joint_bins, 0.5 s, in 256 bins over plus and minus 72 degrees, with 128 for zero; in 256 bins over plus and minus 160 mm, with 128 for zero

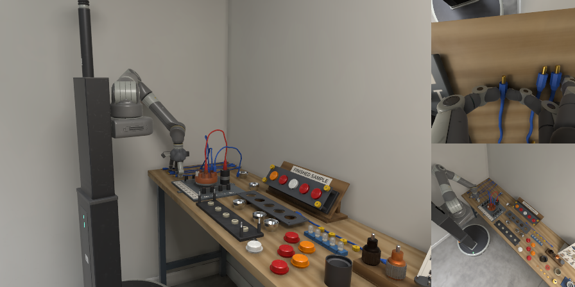R joints -69 76 -44 119 -65 -51 71, 434 177 -8, 2 1 -100, 31 95 2, 8, tips 0 -17 156, 30 116 164, 0 14 158, -30 116 164. Torso joints 977. Base. Camera -526 -1517 558, 58 80 -18, 81 -59 1

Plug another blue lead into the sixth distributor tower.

127 125 127 130 125 128 129 0 128 129 128 128 125 129 128 128 128 128 124 130 128 128 128 128
